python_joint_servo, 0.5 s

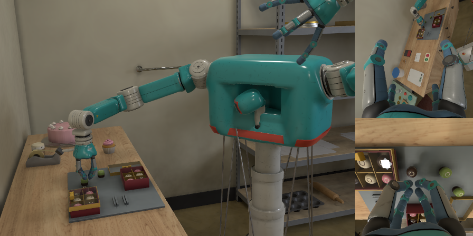R joints 45 60 -41 70 -107 88 4, 506 -481 78, -1 0 -100, -99 -15 1, 12, tips 0 -12 123, 12 0 123, 0 12 123, -12 0 123. L joints 84 63 -22 73 -62 96 -118, 497 255 579, 21 -79 -58, -96 -26 1, 126, tips 0 73 123, 73 0 123, 0 -73 123, -73 0 123. Torso joints 486. Base. Camera 1335 607 601, -76 -60 -23, -61 79 -3
right.servo_j([0.783, 1.051, -0.716, 1.227, -1.874, 1.530, 0.073])
right.gripper.move(0.012)
right.move_thumb(0.000, -0.012, 0.123)
right.move_index(0.012, 0.000, 0.123)
right.move_middle(0.000, 0.012, 0.123)
right.move_ring(-0.012, 0.000, 0.123)
left.servo_j([1.463, 1.092, -0.381, 1.273, -1.080, 1.679, -2.056])
left.gripper.move(0.126)
left.move_thumb(0.000, 0.073, 0.123)
left.move_index(0.073, 0.000, 0.123)
left.move_middle(0.000, -0.073, 0.123)
left.move_ring(-0.073, 0.000, 0.123)
torso.move(0.486)
base.move(0.000, 0.000, 0.000)

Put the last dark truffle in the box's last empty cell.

right.servo_j([0.818, 1.015, -0.731, 1.138, -1.890, 1.517, 0.031])
right.move_thumb(0.000, -0.013, 0.124)
right.move_index(0.013, 0.000, 0.123)
right.move_middle(0.000, 0.013, 0.123)
right.move_ring(-0.013, 0.000, 0.124)
left.servo_j([1.463, 1.091, -0.382, 1.271, -1.079, 1.680, -2.057])
